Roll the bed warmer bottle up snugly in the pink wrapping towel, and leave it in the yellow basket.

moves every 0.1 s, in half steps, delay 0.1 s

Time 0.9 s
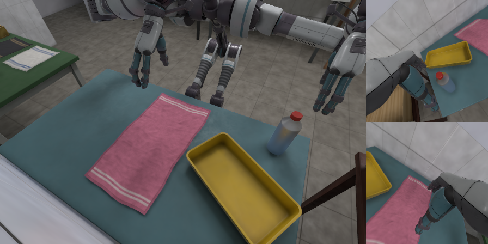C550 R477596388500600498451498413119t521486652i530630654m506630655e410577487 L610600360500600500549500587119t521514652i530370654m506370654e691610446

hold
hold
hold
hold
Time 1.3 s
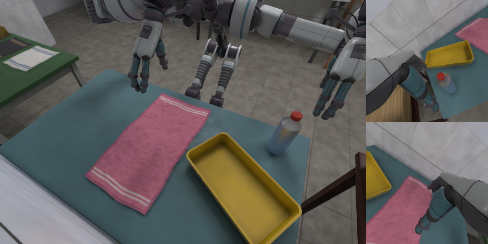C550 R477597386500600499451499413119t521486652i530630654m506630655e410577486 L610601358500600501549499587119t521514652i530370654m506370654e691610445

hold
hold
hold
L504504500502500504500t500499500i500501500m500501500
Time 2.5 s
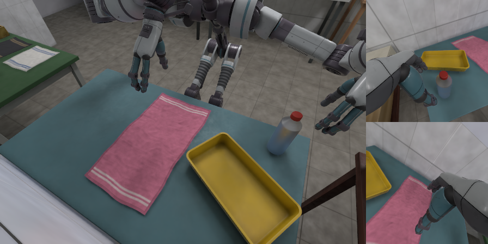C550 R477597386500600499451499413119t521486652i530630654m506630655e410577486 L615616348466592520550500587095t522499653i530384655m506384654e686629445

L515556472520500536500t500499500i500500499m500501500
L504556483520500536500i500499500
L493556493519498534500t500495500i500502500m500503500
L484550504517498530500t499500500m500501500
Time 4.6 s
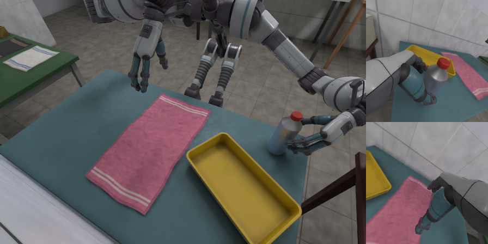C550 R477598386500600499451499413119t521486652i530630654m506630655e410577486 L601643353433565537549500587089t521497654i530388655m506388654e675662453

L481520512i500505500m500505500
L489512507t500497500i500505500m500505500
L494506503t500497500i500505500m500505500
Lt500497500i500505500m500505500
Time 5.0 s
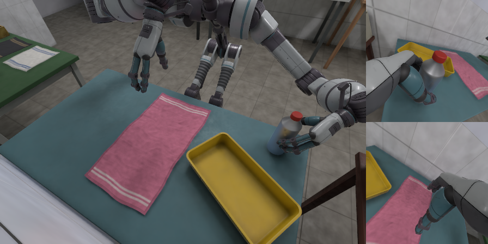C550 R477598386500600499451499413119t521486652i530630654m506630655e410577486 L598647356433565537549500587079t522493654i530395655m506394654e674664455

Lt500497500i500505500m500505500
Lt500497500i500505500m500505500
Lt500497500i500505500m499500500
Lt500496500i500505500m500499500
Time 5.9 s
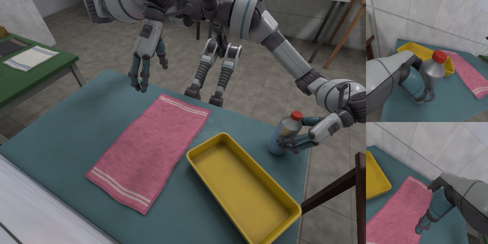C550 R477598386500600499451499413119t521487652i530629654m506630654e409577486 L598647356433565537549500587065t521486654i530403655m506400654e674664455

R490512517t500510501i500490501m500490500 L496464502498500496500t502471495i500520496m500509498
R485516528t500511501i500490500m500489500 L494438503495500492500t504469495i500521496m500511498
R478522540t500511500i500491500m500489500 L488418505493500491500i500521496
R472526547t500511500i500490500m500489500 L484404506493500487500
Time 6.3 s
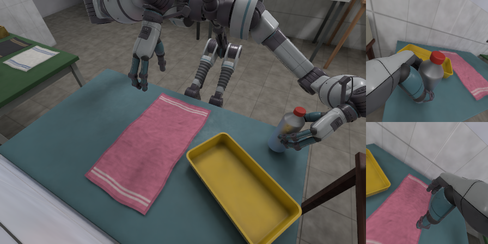C550 R475600389500600499451499413099t522498654i530617655m506619654e407578488 L597639356436568536549500587062t519485653i530404655m506401654e676660453

R471530551t500510500i500489500m500489500 L469406509490500483500t505469495
R471530551t500510500i500490500m500489500e464518546 L451416513488500479500
R471532551t500511500i500490500m500489500e467514548 L426438519485500473500
R471530551t500510500i500490500m500489500 L404452522483498470500
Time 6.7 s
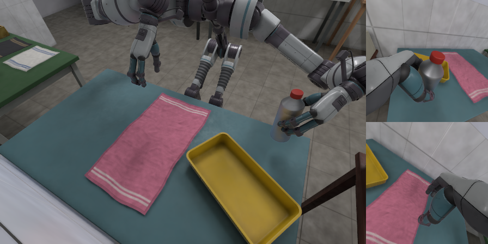C550 R468607401500600499451499413070t522512654i530603655m506603655e398584499 L587622358447579530550500587062t520485653i530404655m506401654e681642444

R474524545t500509500i500490500m500494500 L404464522483498472500
R481520534t500507500i500495500m500495500 L426478519486500479500
R488514521t500502500i500496500m500496500 L449486513491500487500e508430483
R494512517t500502500 L461488508493500491500e505438485
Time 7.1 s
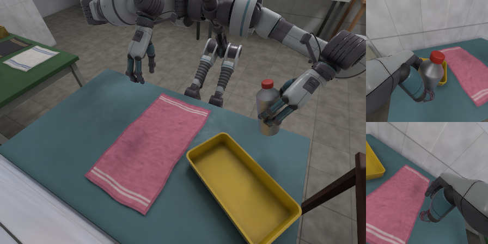C550 R464611407500600499451499413054t522521654i530595655m506596655e394586505 L573618361461589523549500587062t521485653i530404655m506401654e683625440

R492510517t500502499i500496499 L463488508493500489500e496452480
R490508519t500501500i500500499 L459486510491500489500e477490470
R486512521t500501500i500501500 L449486513491498487500e457518454
R486514523 L441486514490498485500
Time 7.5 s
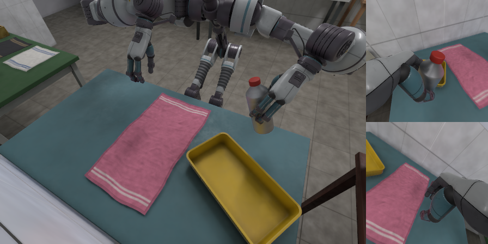C550 R463613411500600499451499413049t522523653i530592654m506593654e392588509 L566617363468593518549500587062t521485653i530404655m506401654e682617435

R485518528 L437484514490500481500
R483516530 L431482515488500479500
R479522536 L416482520485500475500t505469495i499521496
R476526543e479514548 L400486524483500472500
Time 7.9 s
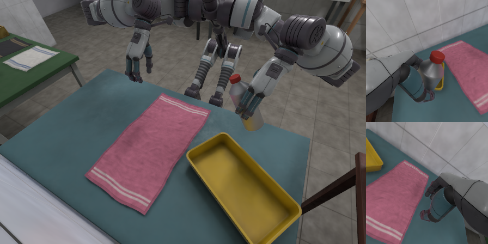C550 R460617416500600499451499413050t522523653i530594655m506593654e390590514 L553615365480597511549500587062t521485653i530404655m506402654e668623423

R473528549e477512556 L386498527483502466500
R471530551e478512560 L382510528480500464500
R471530551 L382526530481500466500t501468494e377472434
R471532551 L384538530481500466500e396444444
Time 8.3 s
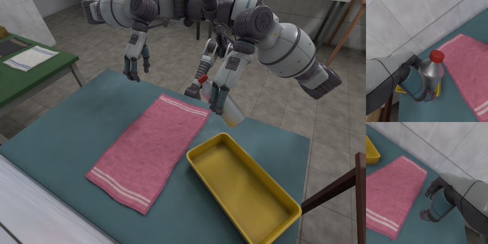C550 R454623425500600499451499413050t522523653i530594655m506593654e385593525 L532616370503600499549500587062t524485654i530404655m506402654e642625406

R471528551 L388546527481500466500e401424452
R473530551 L388548529481500468500e393420456
R473530551 L386550527481502468500e386416463
R471532551 L388550527481502468500t500469495e374412470
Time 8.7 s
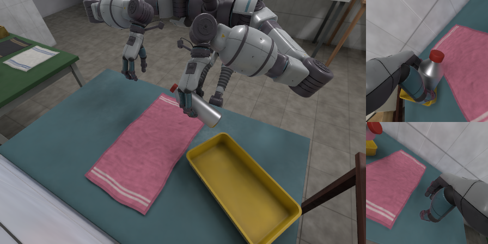C550 R449629435500600499451499413050t522523653i530594655m506593654e381596538 L511626375526596486549500587062t524485653i530404655m506402654e621612396

R471530551 L390552525483500468500e363406479
R473530551502500500500 L396552526483500470500e362406490
R474528547 L412554523485500475500e373418500
R478522540 L429558517488502479500e396434506
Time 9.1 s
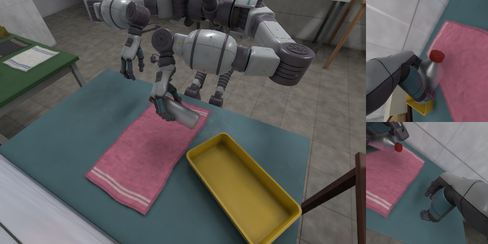C550 R443635446500600500451500413050t522523653i530594655m506593654e379599552 L490637379546585474549500587062t524485654i530404655m506402654e594594392

R485516530 L453562511491500487500e421448510
R492512521 L471566509493500491500t499469494e437456512
L482560504495500494500e459480508
L488554503498502496500e472506503
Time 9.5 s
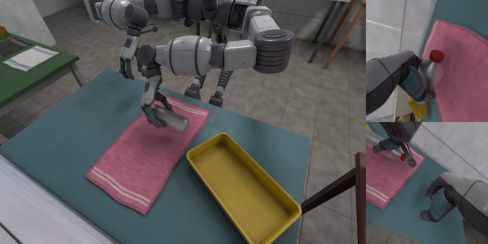C550 R440638451499600500451499413050t522523653i530594655m506593654e379600562 L481651381555577469549501587062t523485653i530404655m506402654e574581394

L492546505e482522500
L494524501500500498500e488510501
L496504502
L498500504t498469495m501509498
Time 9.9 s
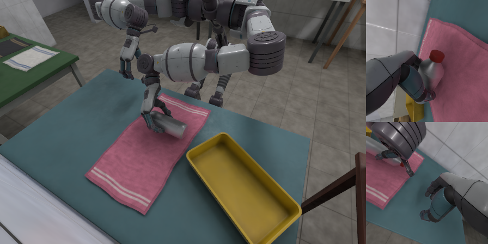C550 R440638451500600500451500413050t522523653i530594655m506593654e379600562 L480658381556576469549500587062t523485653i530404655m506402654e571584394

hold
hold
hold
L500498502
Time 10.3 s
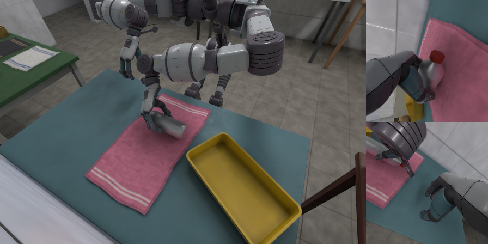C550 R440638451500600500451500413050t522523653i530594655m506593654e379600562 L480658381556577469549500587062t522485653i530404655m506402654e571585394

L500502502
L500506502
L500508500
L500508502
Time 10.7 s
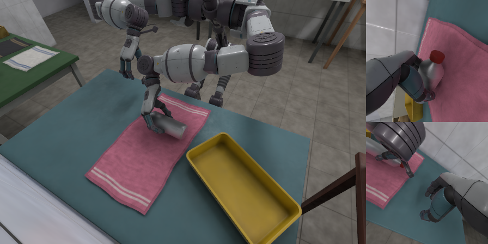C550 R440638451500600500451500413050t522523653i530594655m506593654e379600562 L480660381556577469549500587062t522485653i530404655m506402654e571585394

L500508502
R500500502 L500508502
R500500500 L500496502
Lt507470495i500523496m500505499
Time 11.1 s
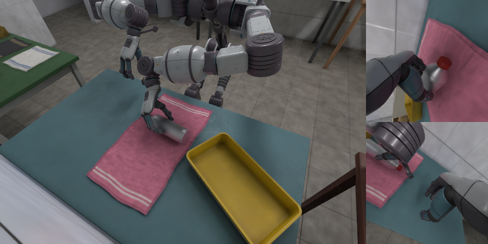C550 R440638451500600500451500413050t522523653i530594655m506593654e379600562 L480660381556576468549501587059t515484653i530403655m506405654e570586394

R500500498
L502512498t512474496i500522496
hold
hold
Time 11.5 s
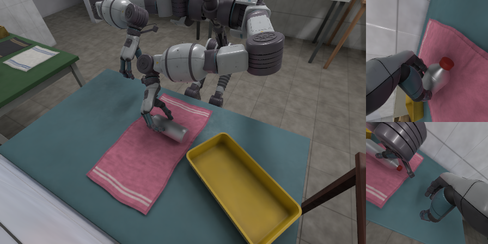C550 R440638451500600500451500413050t522523653i530594655m506593654e379600562 L480658382556576468549500587053t514480652i530404655m506408653e570585394

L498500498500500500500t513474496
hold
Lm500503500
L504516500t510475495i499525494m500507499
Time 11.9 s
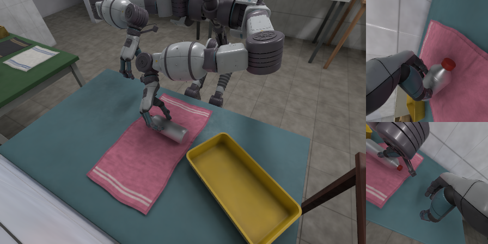C550 R440638451500600500451500413050t522523653i530594655m506593654e379600562 L479656382556576468549501587047t518475652i530407654m506409653e570585394

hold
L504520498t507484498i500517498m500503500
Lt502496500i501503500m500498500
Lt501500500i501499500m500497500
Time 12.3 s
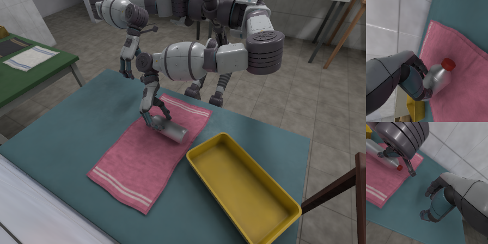C550 R440638451500600500451500413050t522523653i530594655m506593654e379600562 L479656382556576468549501587045t517476652i529407655m506413653e570585394

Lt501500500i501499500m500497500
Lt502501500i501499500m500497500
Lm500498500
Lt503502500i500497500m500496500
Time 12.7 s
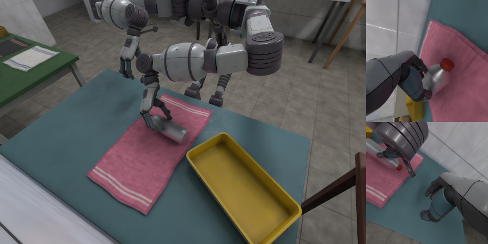C550 R440638451500600500451500413050t522523653i530594655m506593654e379600562 L479657382556576468549501587052t514479652i529404655m506409653e570585394

Lt506506501i500493500m500492501
L504508498t508512501i500489499m500488501
Lt508515501i500489500m500487501
Lt507515500i500491500m500488501
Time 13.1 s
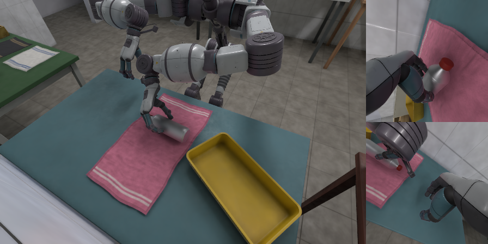C550 R440638451500600500451500413050t522523653i530594655m506593654e379600562 L480658381556576468549500587071t520489653i530395654m506399654e570585394

Lt504510500m500492501
Lt499501500i500498500
Lt497496500
hold
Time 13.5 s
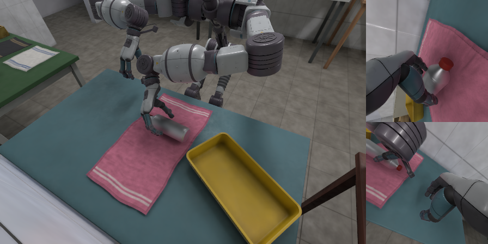C550 R440638451500600500451500413050t522523653i530594655m506593654e379600562 L480659381556576468549500587090t524499653i530389655m506389655e571586394

hold
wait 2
R504502498 L500496502502500502500
R510506495 L500490502505502506500t500497500i500502500m500502500
R519510490 L498468502507502511500t500493500i500505500m500505500
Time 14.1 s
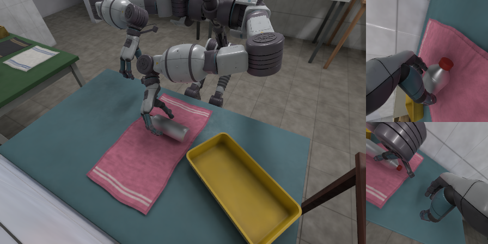C550 R441638451500600500451500413050t522523653i530594655m506593654e379600561 L480658382556577469549500587086t522496653i530389655m506389655e572585394

R527514485 L498444502508500515500t500490500i500509500m500508500
R536516480 L509430507510500519500t499489500i500510500m500510500e552472497
R540520478 L521434514512500523500t499489500i500511500m500511500e566474497
R542520478 L548452521515500527500t500501500i500501500m500502500
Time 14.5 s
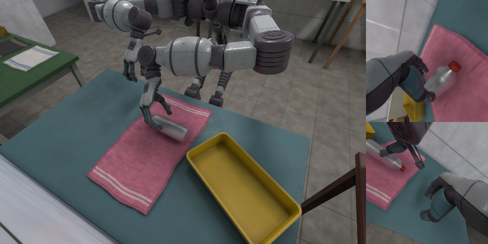C550 R445641448500600500451500413050t522523653i530594655m506593654e379602555 L480649383548583472549500587069t522486653i530397655m506397655e577583393

R542520476 L571474527517500528500t501494500i500505500m500502499
R544524476 L596498533519500530500t500501500i500502500m500502500
R542522476 L608506536519500532500t500496500i500505500m500505500e664530514
R542520478 L617514541519500530500t500496500i500504500m500505500e675536525
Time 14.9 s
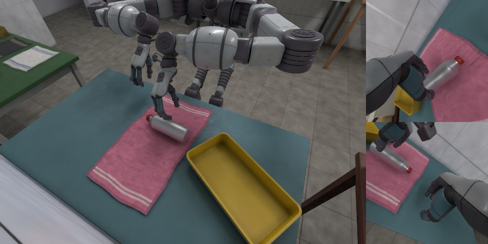C550 R454645444500600500451500413050t522523653i530594655m506593654e381604544 L491643388531593482550501587058t522481653i530403655m506402654e600584393

R542520478e512512441 L615514543519500530500t500490499i500506499m500502499e675536541
R542518476e514504442 L606518540519500528500t500500501i500501500m500501500e666538552
R540518476 L594520533517500526500t500501500i501500500e649532560
R540528480 L573538529514500519500t500502501i500498501e618532553
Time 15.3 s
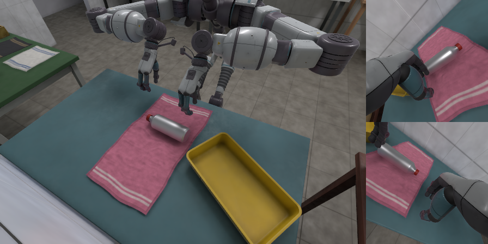C550 R462649439500600500451500413050t522523653i530594655m506593654e383606532 L512645396510599493550501587047t522475653i529408654m506406654e634590400

R534528481 L550546521509500513500
R528532481 L528554515
R525542485 L513562513
R519540488 L505556510
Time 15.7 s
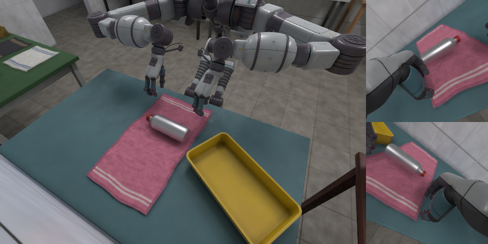C550 R469655435500600500451500413050t522523653i530594655m506593654e387609523 L524654402500600500550500587050t522477654i530406655m506406654e652597408

R513536493 L503548506
R510528495 L504534504
R508518497 L502522504
R504508498 L500510502
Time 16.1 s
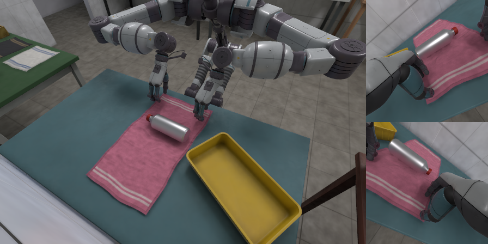C550 R472662433500600500451500413050t522523653i530594655m506593654e389614520 L524664403500600500550500587050t522477654i530406655m506406654e653601409

L500504500
hold
hold
R500502502 L500502504
R500506500 L501506508502498502500
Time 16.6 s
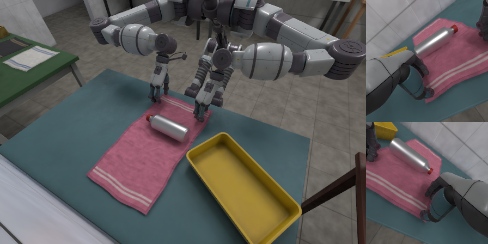C550 R473663433500600500451500413050t522523653i530594655m506593654e389615519 L525665403500600500550500587050t522477654i530406655m506406654e653602409

R500508500 L501508508
R500510500 L500508504500498500500
R500510500 L500508502
R500510500 L498510500
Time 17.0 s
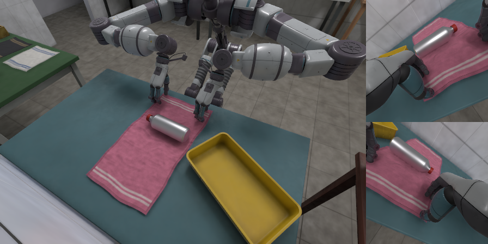C550 R473664433500600500451500413050t522523653i530594655m506593654e389616519 L525666404499600501549500587050t522477654i530406655m506406654e653603409

R500508500 L500510500
R500508500 L500510500
R500510500
L500510498500500500500t500501499i500501499
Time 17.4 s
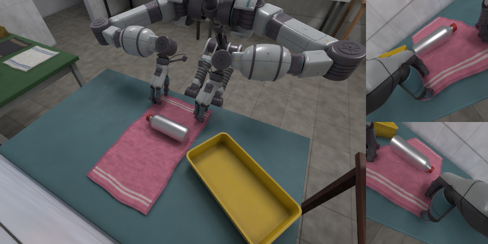C550 R473665433500600500451500413050t522523653i530594655m506593654e389617519 L525667405500600501549500587050t521477654i530406655m506406654e652603409

Ri500499500 L500508498
hold
L500508500502500500500i501501500
Lt501500500
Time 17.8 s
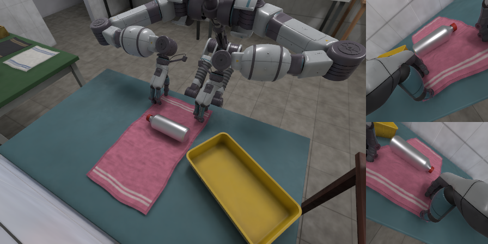C550 R473665433500600500451500413050t521523653i530594655m506593654e389617519 L524667405500600501549499587051t521478653i530407654m506407654e652603409

R498510498t500503500i500496500m500497500 L500508498t501498500i500503500m500503500
R498508496t500505500i500495500m500495500 L500508496t500496500i500504500m500504500
R498508496i500495500 L497508494m500504500
R497510494t500505500i500495500m500495500 L497510494500500498500i500504500m500504500
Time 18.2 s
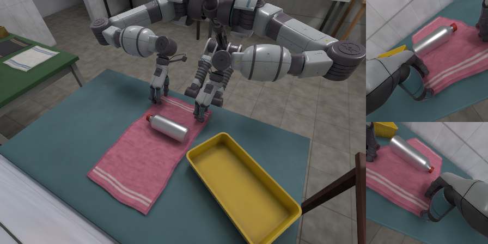C550 R473665432500600500451500413044t521525653i530590655m506589654e389617519 L524667404500600501549499587046t521475653i530409654m506410654e652603409

R495510494t500505500i500494500m500495500 L497510494t500497500i500504500m500504500
R495508494m500495500 L497508494i500504500m500504500
R495510494t500505500i500494500m500495500 L497508492i500504500m500504500
R495510492t500505500i500494500m500495500 L497510492t500496500i500504500m500504500
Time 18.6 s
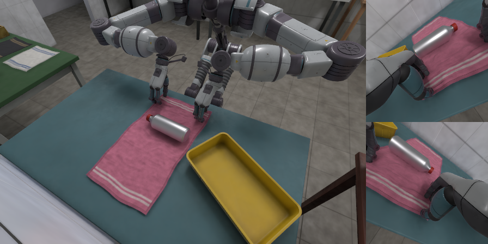C550 R472665432500600500451500413036t521528654i530586655m506584654e389617520 L524667403500600501549499587041t521474653i530412654m506414654e652603408

Rt500505500i500494500m500495500 L497510494i500504500m500504500
R497510494t500506500i500493500m500495500 L497508494m500504500
R497510494t500506499i500493499m500495500 L497510492t500496500i500504500m500504500
R495510494t500506499i500493499m500495500 L497510492t500496500m500504500
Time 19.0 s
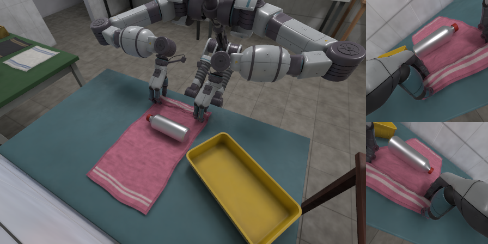C550 R471665430500600500451499413024t521534654i530579655m506578654e389617519 L523667402500600501549499587034t521473653i530417654m506419654e651603408

R495510494t500506500i500493500m500495500 L497510492i500503500m500504500
R495508494m500495500 L497508492t500495500i500503500m500504500
R497508494t500504500i500494500m500495500 L497508492i500503500m500504500
R497510494t500505500i500492499m500495500 L497510492500502500500t500495500i500503500m500504500
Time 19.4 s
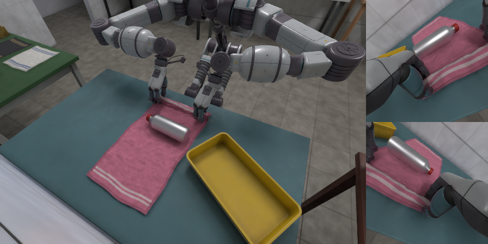C550 R471665429500600499451499413013t522539654i530574655m506571655e389617519 L523667401500600501549499587027t521470653i530421654m506424654e651603408

R495510494t500506500i500492499m500495500 L495510494t500495500i500503500m500504500
R495510494500502500500i500493499m500495500 L495510494t500494500m500504500
R495510494t500506500i500493500m500495500 L495510492500500500500t500494500i500503501m500504500
R495510492500500500500t500507499i500495500m500495500 L497510492t501494500i500503501m500504500
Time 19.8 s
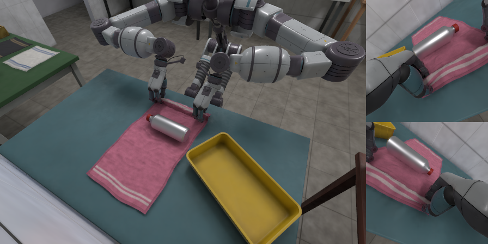C550 R471665429500600499451499413003t521542654i530566655m506566655e389617519 L522667401501600502549498587019t521466653i530424654m506429654e650603407

R495510492t500504499i500495499m500497500 L497510492t501493500i500503500m500504500
Rt501516496i500490497m500495498 Lt500494500i500505500m500505500
R496510496t503527491i499485494m500492496 Lt500494500m500505500
Rt504536486i499481491m501490494 Lt500499499i500505500m500505500
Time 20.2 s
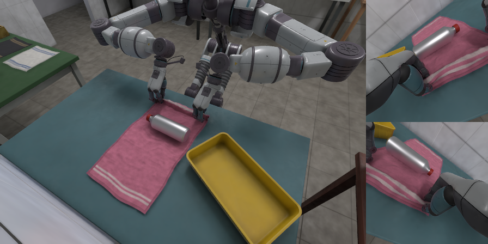C550 R470665428500600500451500413000t521543654i530562655m506562654e389617519 L522667400500600502549498587008t521461654i530429655m506434654e650604407

L500510498i500506500m500505500
Rm501491495 Li500506500
Lt500498500i500501500m499500500
Lt501485497i500507496m500503498
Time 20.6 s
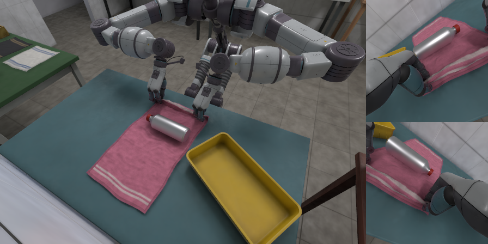C550 R470665428500600500451500413000t520545654i528563655m506562654e389617519 L522667399500600501549499587005t521461653i530434655m506438655e650604407

Lt502475493i499514493m500507496
Lt503471489i499519491m501509495
Lt503474490m501508496
Li500517493
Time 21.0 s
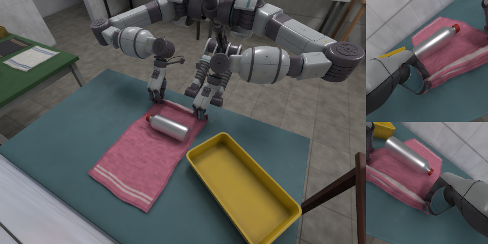C550 R470665428500600500451500413000t520545654i528563655m506562654e389617519 L522667400500600501549499587000t522454652i529435653m506440653e650604407

hold
Lt503474490m500508496
R496506498 L500504498i499518492m500509496
R496500496 L498498496t502473489
R493486493 L495484492
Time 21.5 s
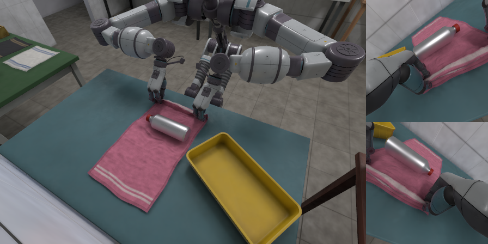C550 R470665428500600500451500413000t520545654i528563655m506562654e389617519 L522667399500600502549499587000t524454652i534437654m505442653e650604407

R493470487 L491470489t501473489i494516493
R490452479 L488452483498500500500
R487442471 L483440474
R483438466e500462484 L481436468498500500500
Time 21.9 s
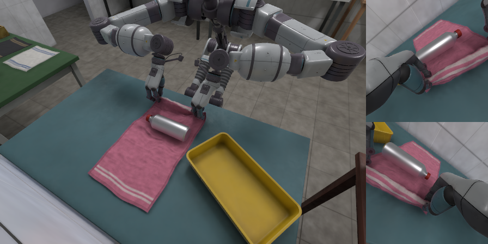C550 R468657424500600500451500413000t520545654i528563655m506561654e389614517 L519659396500600501549499587000t524453652i535438654m505442653e648601406

R482442464 L479442466i494516493e479474488
R485454471 L481456472e481478490
R490466479 L486466479t501473489e487482493
R495482488 L493482491
